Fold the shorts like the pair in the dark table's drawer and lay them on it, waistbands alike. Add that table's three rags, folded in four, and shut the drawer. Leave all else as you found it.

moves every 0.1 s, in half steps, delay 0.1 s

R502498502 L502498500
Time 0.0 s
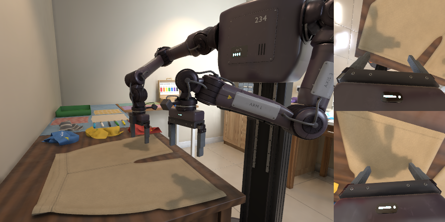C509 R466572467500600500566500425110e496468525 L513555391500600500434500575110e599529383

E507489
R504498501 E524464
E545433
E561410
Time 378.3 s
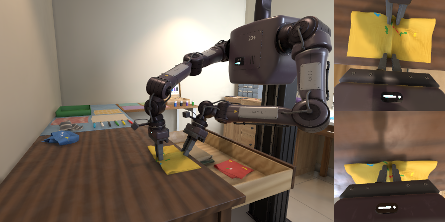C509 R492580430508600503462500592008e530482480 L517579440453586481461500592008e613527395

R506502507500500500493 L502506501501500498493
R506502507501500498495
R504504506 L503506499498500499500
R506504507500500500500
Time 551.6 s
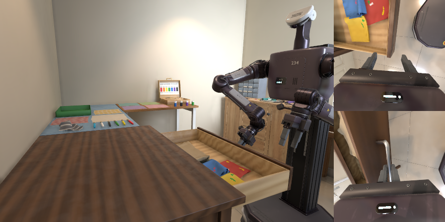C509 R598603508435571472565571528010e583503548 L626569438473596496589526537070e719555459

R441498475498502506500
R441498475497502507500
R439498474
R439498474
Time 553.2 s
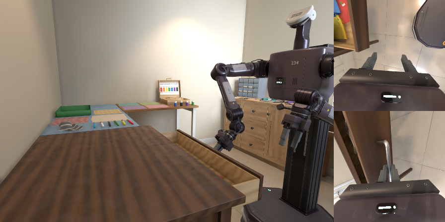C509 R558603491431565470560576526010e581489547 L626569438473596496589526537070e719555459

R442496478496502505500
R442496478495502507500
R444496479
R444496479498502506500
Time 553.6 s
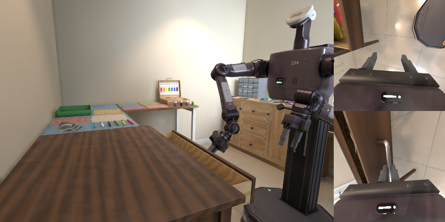C509 R550603488430564469559577526010e581489546 L626569438473596496589526537070e719555459

R444496479
R443496480498502506500
R443496480497502507500
R443496480
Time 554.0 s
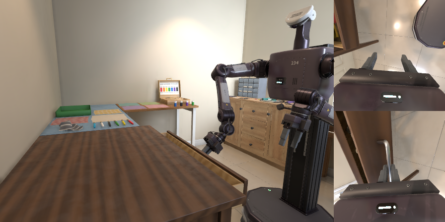C509 R541603484428563469557578525010e582491545 L626569438473596496589526537070e719555459

R443496480
R443496480496502505500
R445496481
R445496481498502506500
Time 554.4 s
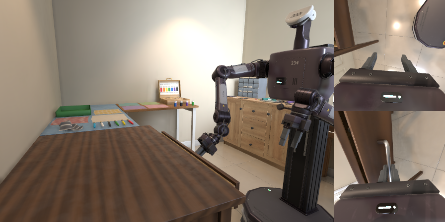C509 R531603479428561469556579525010e582493543 L626569438473596496589526537070e719555459

R445496481498502506500
R445496481498502506500
R445496481498502506500
R445496481498502506500
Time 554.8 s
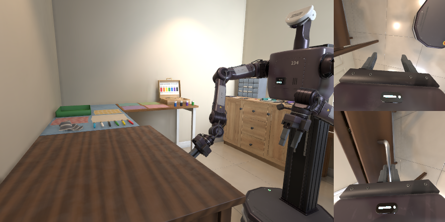C509 R523603476427560468555580524010e584496541 L626569438473596496589526537070e719555459

R449496483498502506500
R456496486
R463496491496502505500
R470496494
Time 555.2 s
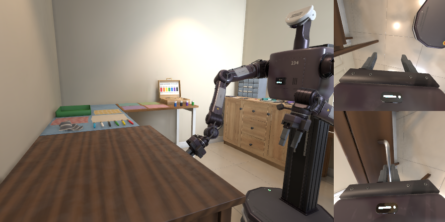C509 R516603473426559468554581523010e585500539 L626569438473596496589526537070e719555459

hold
hold
hold
R482496497
R480496496
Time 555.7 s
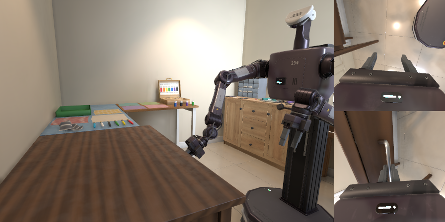C509 R515603473425558468553581523010e585501539 L626569438473596496589526537070e719555459

R478496495
R476496496e504520502
R476496496e504522506
R476496496e504520500
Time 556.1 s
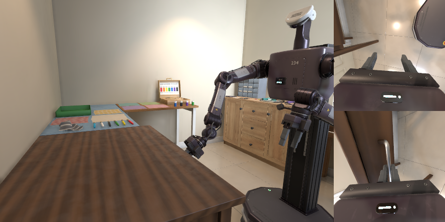C509 R513603472425558468553581523010e586502540 L626569438473596496589526537070e719555459

R477496497e504518500
R477496497e504520502
R476496494e507520499
R476496496e506520496
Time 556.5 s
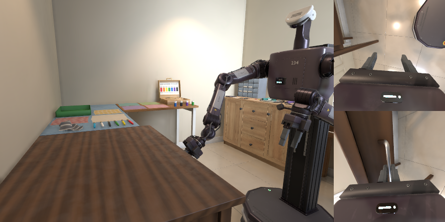C509 R512603471425558468553581523010e586505540 L626569438473596496589526537070e719555459

R477496497e505518498
R477496497e506518500
R476496496e508520497
R476496496e509518495
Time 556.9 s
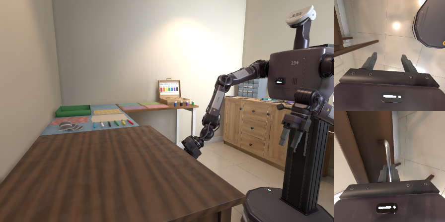C509 R510603470425558468553581523010e587507541 L626569438473596496589526537070e719555459

R477496497e508518497
R477496497e509518495
R477496497e509518493
R477496497e509518493
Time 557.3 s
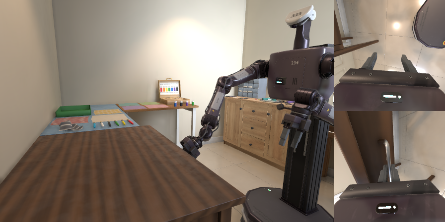C509 R508603470425558468553581523010e587509541 L626569438473596496589526537070e719555459

R477496497e510518491
R474496495e511518489
R470496494e512520488
R498502499500500500500e500498500
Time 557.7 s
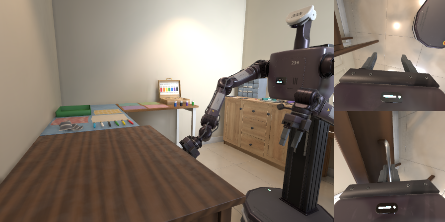C509 R508603470426559468554581524010e588511541 L627569438473596496589526537070e719555459

Re500494500
hold
hold
R498500499
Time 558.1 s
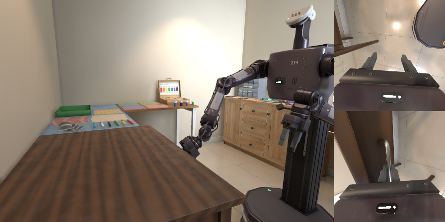C509 R508603470426559468554581524010e587510542 L626569438473596496589526537070e719555459

hold
R502500501
hold
hold
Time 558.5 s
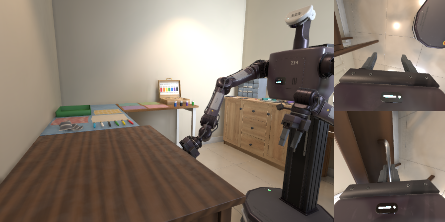C509 R508603470426559468554581524010e587510542 L626569438473596496589526537070e719555459

hold
R502498501
hold
hold
hold
R502498501500500500520
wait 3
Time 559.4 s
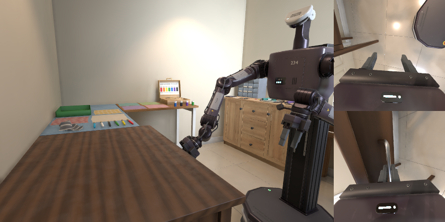C509 R508603470426559468554581524016e587510542 L626569438473596496589526537070e720555459

hold
hold
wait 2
R507494505
R510492507
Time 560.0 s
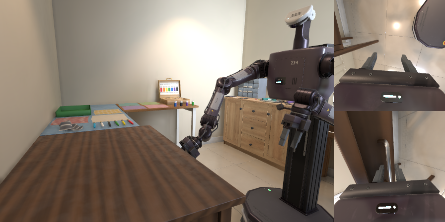C509 R508603470426559468554581524030e587509543 L626569438473596496589526537070e720555459

R516486509e492498525
R524482510500500500503e489498537
R529478514
R531474515500500500509
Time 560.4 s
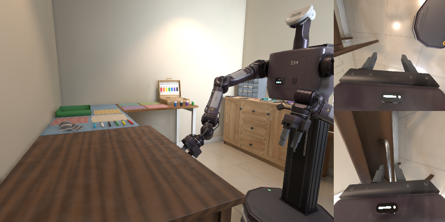C509 R512600472426559468554581524030e584507550 L626569438473596496589526537070e720555459

R532470516
R535472519501500498517
R538472523502502496500
R538470527502502494509
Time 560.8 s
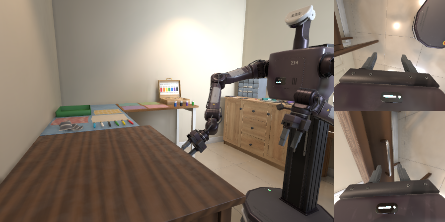C509 R521593476426560469555580524047e581501558 L626569438473596496589526537070e719555459

R539468532502500494500
R540468534502500494508
R543468538502500494500e497472544
R544464540502502496507e498472545
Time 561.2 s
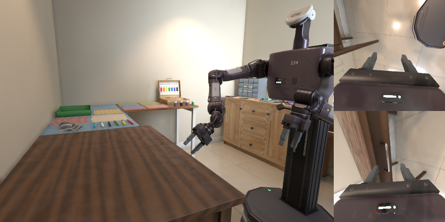C509 R529587483429563470558577525064e580495569 L626569438473596496589526537070e719555459

R543466542502502496500e502478546
R540470539502500494504e503480545
R530474532
R523480523501500498500
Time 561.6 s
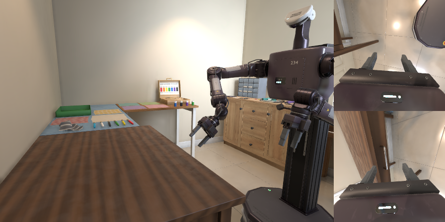C509 R538580491431566471561575526075e581490579 L626569438473596496589526537070e719555459

R512488512
hold
hold
hold
hold
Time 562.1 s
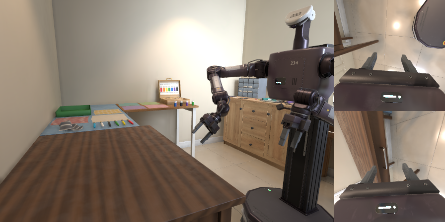C509 R540578494431567471561575526075e581489581 L626569438473596496589526537070e719555459

hold
R503500499
hold
hold
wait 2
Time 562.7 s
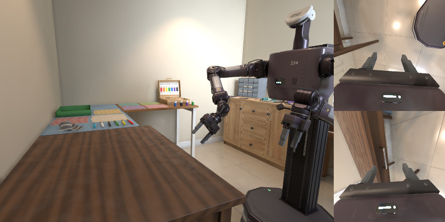C509 R540579493431567471561575526075e581490581 L626569438473596496589526537070e719555459

hold
hold
hold
hold
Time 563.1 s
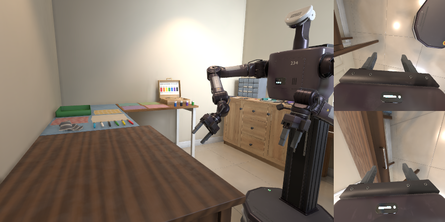C509 R540579493431567471561575526075e581490581 L626569438473596496589526537070e719555459

hold
hold
hold
hold
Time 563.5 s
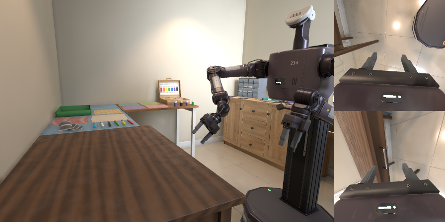C509 R540579493431567471561575526075e581490581 L626569438473596496589526537070e719555459

done
